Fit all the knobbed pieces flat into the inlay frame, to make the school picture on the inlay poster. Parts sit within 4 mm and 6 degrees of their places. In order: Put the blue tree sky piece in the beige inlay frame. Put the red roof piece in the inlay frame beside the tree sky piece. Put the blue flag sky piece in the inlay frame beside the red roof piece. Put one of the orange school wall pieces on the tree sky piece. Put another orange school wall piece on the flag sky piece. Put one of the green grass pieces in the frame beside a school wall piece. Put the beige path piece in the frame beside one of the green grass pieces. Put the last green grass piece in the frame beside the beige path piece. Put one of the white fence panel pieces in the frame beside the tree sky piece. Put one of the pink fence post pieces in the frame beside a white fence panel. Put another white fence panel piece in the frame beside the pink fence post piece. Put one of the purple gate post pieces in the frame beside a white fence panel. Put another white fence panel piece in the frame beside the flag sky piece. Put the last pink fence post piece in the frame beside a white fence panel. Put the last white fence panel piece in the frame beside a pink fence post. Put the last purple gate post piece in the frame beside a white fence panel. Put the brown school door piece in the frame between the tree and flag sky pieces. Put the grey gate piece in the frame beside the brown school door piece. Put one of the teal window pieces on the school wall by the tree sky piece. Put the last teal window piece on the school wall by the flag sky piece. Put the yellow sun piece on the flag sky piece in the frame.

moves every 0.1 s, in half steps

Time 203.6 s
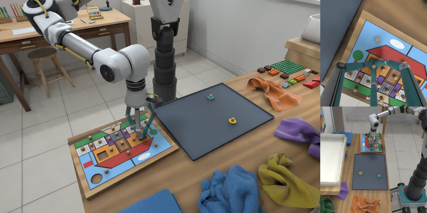C539 R483634367502600494414498450007t500491698i508505698m491506699e407541416

R501508503
R501508503t500511496i482491492m518490492
R501506503
hold
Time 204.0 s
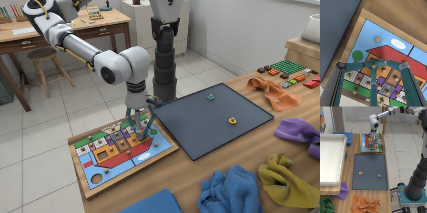C539 R483635368502600493414498450007t500491698i508505698m491505699e407541416

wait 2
R501498503t500506498i491495496m509495496
R501496503t500501500i499500500m500500501
Rt500499500i501500500m499500500
R501492503t500498500i501501500m499501500
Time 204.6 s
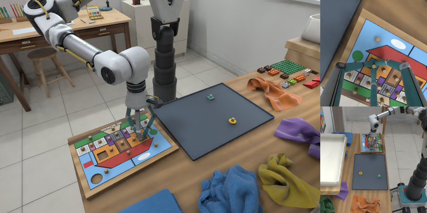C539 R483635368501600493414498450010t500490699i510506699m490506699e407542416

R501482503t500498500i501501500m498501500
R503470503t500497500i502501500m498501500
R512456512500504500500i502501500m498501500
R527452523502508501500t500497500i503502500m498501500
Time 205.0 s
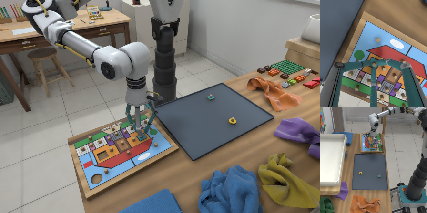C539 R484631368502600493413498450015t500486699i512507699m488508699e407540416

R554460545502514501500t500497500m498501500
R578476564502516501500i502501500m498501500
R595488581503518499500t500498501
R603494587503518499500
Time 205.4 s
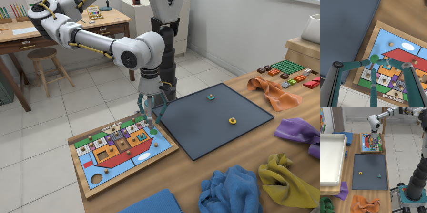C539 R495627378501600495409499458021t500483699i514508699m486509699e411543413

R608496591503520499500
R610498592503520499500
R610498592502520501500
R610496592502518501500
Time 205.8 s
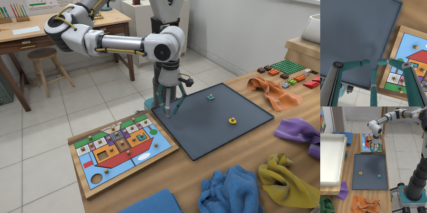C539 R512627392501600496405499468021t500483700i514508699m485509699e422552409

R610496592502518501500
R610496592503518499500
R610496592503520499500
R610498592503520499500
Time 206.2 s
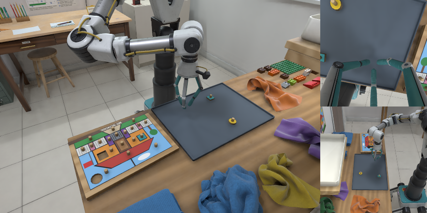C539 R529627406500600497402500478021t500483700i514508699m485509699e438562407

R609498594502520501500
R610498592502518501500
R609498594502518501500e621524496
R610500592503518499500e620502489
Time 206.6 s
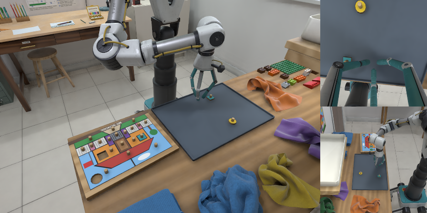C539 R546627420500600498401500488021t500483700i514508699m485509699e458569406

R601510586503520499500e612500496
R592520577503518499500
R569528560503516499500
R545528540
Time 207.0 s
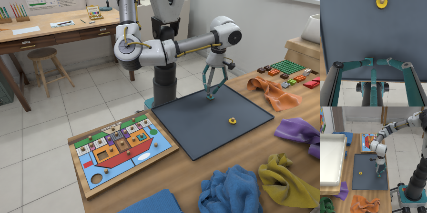C539 R560631431500600500400500497021t500483700i514508699m485509699e475570407

R525520522500506500500
R510510511500504500500
hold
hold
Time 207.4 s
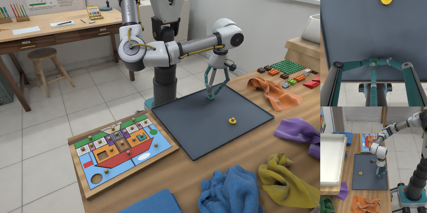C539 R562633433500600500400500500021t500483700i514508699m485509699e478572408

hold
R501512503t500503500i499499501m501499501
R502522501t500505500i497498501m503498501
R502524501t500505500i496498500m504498500
R502518501t500505500i495497500m505497500
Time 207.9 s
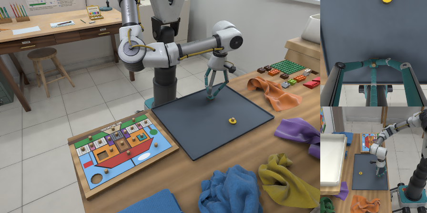C539 R562635433500600500400500500014t500487700i512507700m488507700e477573409

Rt500503499i496498498m504497498
Rt500507497i490495496m510494496
Rt500512495i484491493m516491493
R499496502t500514494i481489492m519490492
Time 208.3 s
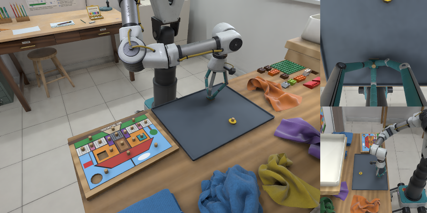C539 R562637433500600500400500500008t500491698i509505699m491505699e477573409

R499488502t500513495
R499476502
R497460501t500512496
R493448497i482490492
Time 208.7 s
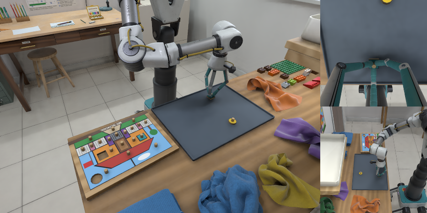C539 R562634433500600500400500500007t500492698i509505699m491505699e477572409

R473446481e475460469
R450452464500498500500e446450460
R422468440
R400482426
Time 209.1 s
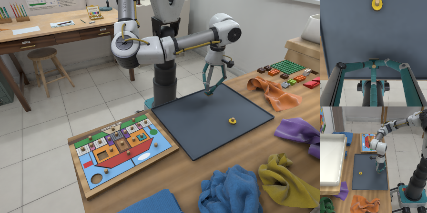C539 R556627428500600500400500499007t500492698i509505699m491505699e471566404

R387490415
R382494411502498501500
R381496410
R380496408
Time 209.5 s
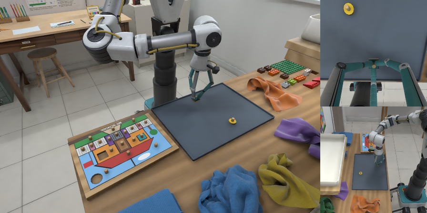C539 R538626414500600500400500498007t500492698i509505699m491505699e450559402

R380498408499498502500
R380498408
R379498409
R379498409e388450534
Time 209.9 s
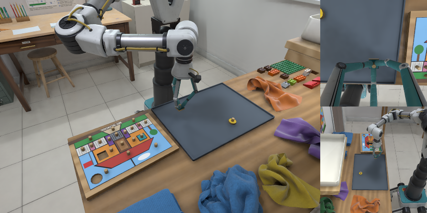C539 R519626399500600500400500497007t500492698i509505699m491505699e431551404

R379496409498498499500e395448538
R379496409e405450540
R380496408e415446538
R380496408500498500500
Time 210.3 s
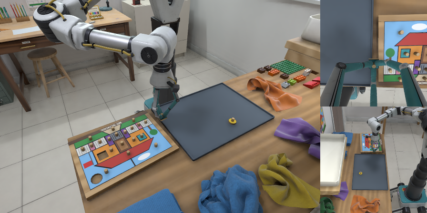C539 R500626385500600500400500497007t500492698i509505699m491505699e415543410

R380496408
R379498409
R380496408497498501500
R380496408t500511496i481491492m519491492
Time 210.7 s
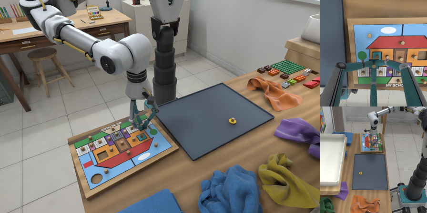C539 R481626370500600500400500496007t500492698i509505699m491505699e406536414

R379496409
R379498409
R383498414498498499500
R393502420
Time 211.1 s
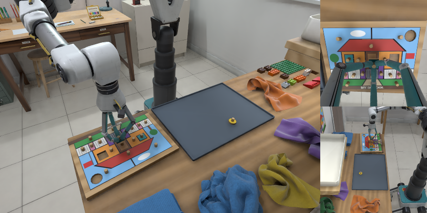C539 R463626355500600500400500495007t500492698i509505699m491505699e402532417

R416512438
R442524458499498502500
R469530477
R486528492
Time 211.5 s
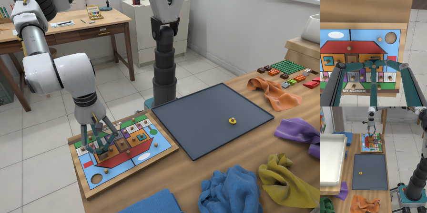C539 R452629347500600500400500494007t500492698i509505699m491505699e402532417

R496518500
hold
hold
hold
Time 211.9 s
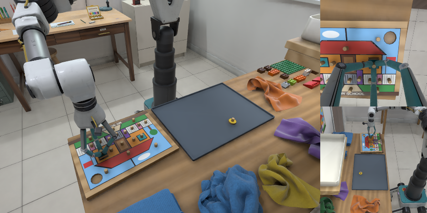C539 R451632346500600500400500494007t500492698i509505699m491505699e402533417

hold
hold
hold
R502496501
hold
hold
R501496503
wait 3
R502500505499502502500
R502502505498502504500
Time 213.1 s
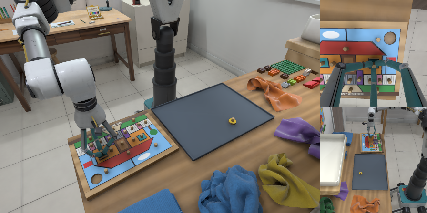C539 R451632346500600500400500494007t500492698i509505699m491505699e402533417

R502506505t500511497i481490492m520491492
R502508505
R501508503
R501508503
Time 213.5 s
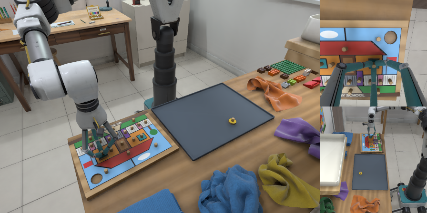C539 R451633346498600499400498495007t500491699i509505699m491506699e403534417

R501508503
R501506503
hold
hold
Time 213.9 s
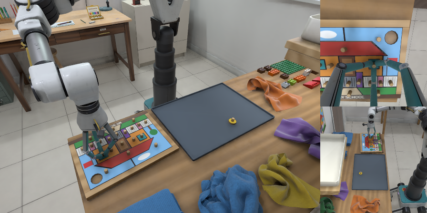C539 R451635346498600499400498495007t500491699i509505699m491506699e403534417

hold
Rt500508497i485492494m515493494
R501496503t500503499i495497498m505498498
R501494503t500499500i501500500m499500500
R501492503t500499500i501501500m499501500
R501480503t500498500i501501500m499501500
R505468504t500498500i501501500m498501500
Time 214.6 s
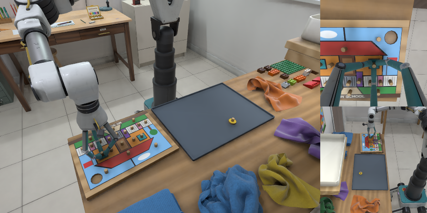C539 R451634346498600499400498495012t500489699i511506699m489507699e403534417

R520456509t500495500i504502500m496502500
R541454516498500499500t500495500
R573464529
R601478539t500498500i501501500
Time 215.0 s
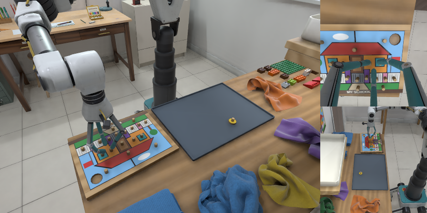C539 R458628349498600498400498495021t500484699i515508699m486509699e403532417

R623488548499500497500
R637494552
R641496553m499500500
R642496554
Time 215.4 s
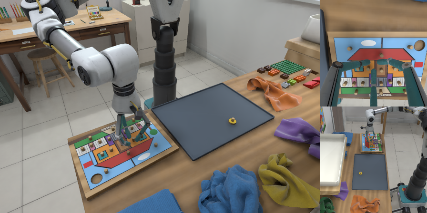C539 R479627356499600498400499495022t500483699i515509699m485509699e409537413

R643496552499500497500
R643496552e572538463
R643496552
R642496554
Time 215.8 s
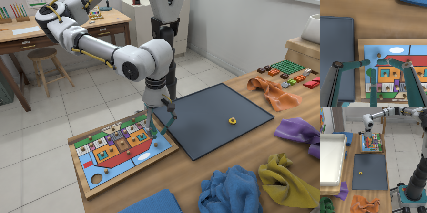C539 R501627364500600498400500495022t500483699i515509699m485509699e420544407

R642496554499500497500
R642496554
R642498554
R643496552
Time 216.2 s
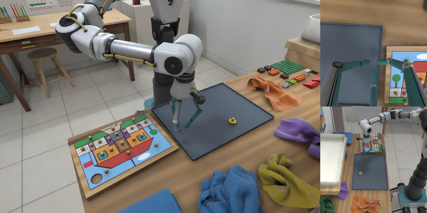C539 R523627372501600498400501495022t500483699i515509699m485509699e435550402

R642498554499500497500
R641496553
R642496554
R642498554
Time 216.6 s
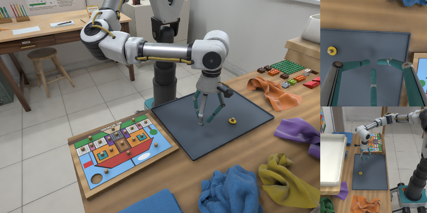C539 R545627380502600498400502495022t500483699i515509699m485509699e454555399

R642498554499500497500
R641500553
R633508550
R620520546
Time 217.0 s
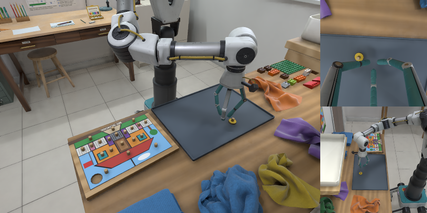C539 R567628388503600497400503495022t500483699i515509699m485509699e474558399

R590528534499500497500
R560526523
R531518514
R514510508
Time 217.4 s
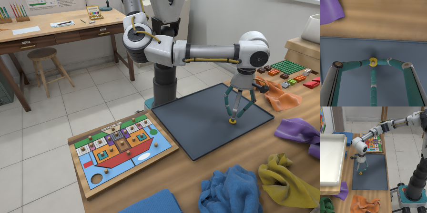C539 R577632391504600497400503495022t500483699i515509699m485509699e485559401

R505504504498500499500
hold
hold
hold
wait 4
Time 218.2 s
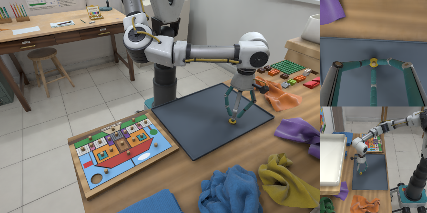C539 R577633391504600497400504495022t500483699i515509699m485509699e485560402

hold
R501512503t500503500i496498500m504498500
R501524503
R501526503t500503500i496498500m504498500
R499518502t500503500i496498500m504498500
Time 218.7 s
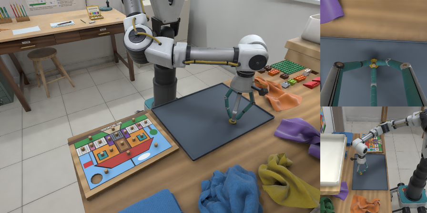C539 R577635391504600497400504495014t500486699i511507699m488507699e485561402

Rt500503500i496498500m504498500
R501502503t500503500m503498500
Rt500499500i499499499m501499499
R501498503t500505498i492495497m508495497
R501488503t500511496i485491494m515491494
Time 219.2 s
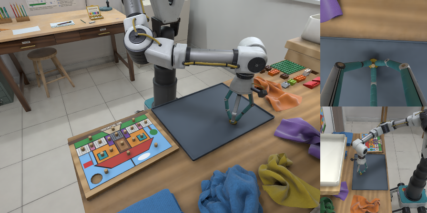C539 R577637391504600497400504495009t500488699i509505699m491505699e485561402

R501476503t500515495i482490492m518490492
R497458501t500514495
R491448496
R469446486i483490492
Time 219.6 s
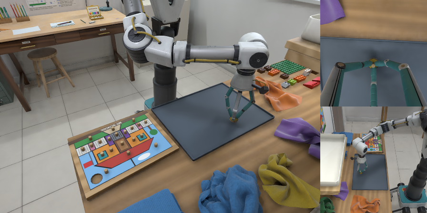C539 R577632391504600497400504495007t500489698i508505699m492505699e485559401

R444450472500498500500e448486485
R414464456
R390480443
R374490434
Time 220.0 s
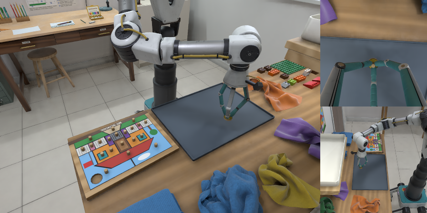C539 R566626385504600496400504494007t500489698i508505699m492505699e474557399

R366496432
R364496431
R364496431501498503500
R362496430
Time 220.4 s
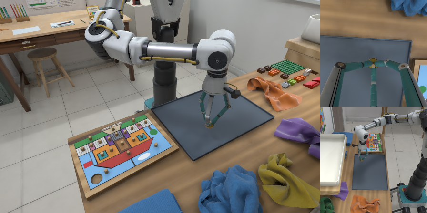C539 R545626374504600497400504494007t500489698i507505699m492505699e455554398

R364498431
R362498430
R365498430
R365496430i484489492m516489492
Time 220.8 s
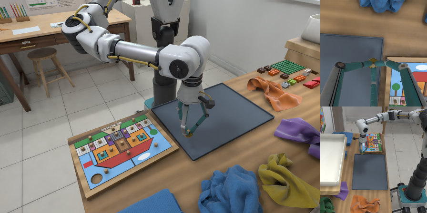C539 R523626363503600497400503493007t500489698i507505699m492505699e439549400

R365496430500498500500
R363496429
R362496430
R362496430
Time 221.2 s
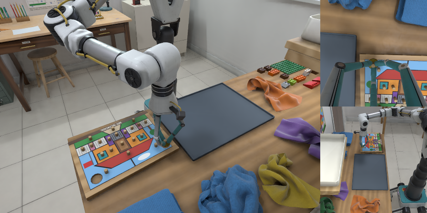C539 R502626351504600497400503492006t500489698i508504699m492505699e426545404

R362496430
R365496430
R365496430499498502500
R364498431
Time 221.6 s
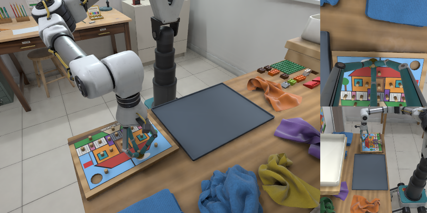C539 R481626340504600498400503492006t500489698i508504699m492505699e418541407

R364498431
R370498434
R379502438
R405512452
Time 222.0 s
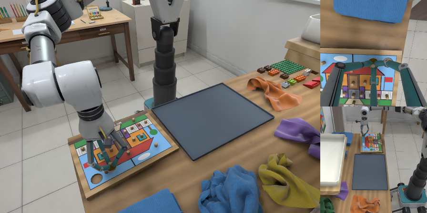C539 R460626329503600498400503491006t500489698i508504699m492505699e415538408

R433524469
R463528485
R485528495
R496518500
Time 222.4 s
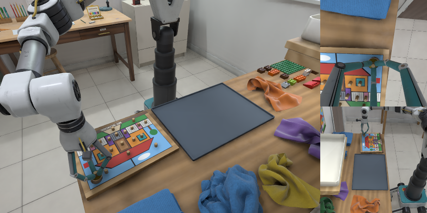C539 R452630324503600498400503491006t500489698i508504699m492505699e416540408

hold
hold
hold
hold
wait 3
